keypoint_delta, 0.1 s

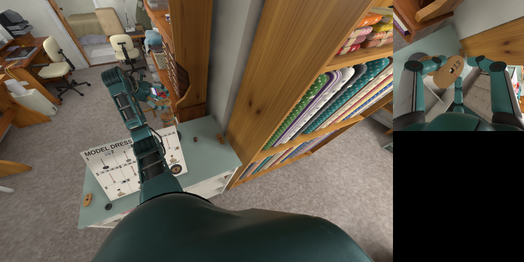R -164 422 528, 67 67 32, 67 -36 -65, 50, tips 0 -35 152, 25 14 151, -31 18 153. Base. Head -24 52. Camera 1543, 0 79 61, 100 0 0

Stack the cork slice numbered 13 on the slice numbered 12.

R500500506510495493490506512t500504499i500500500m505497499 B500500500
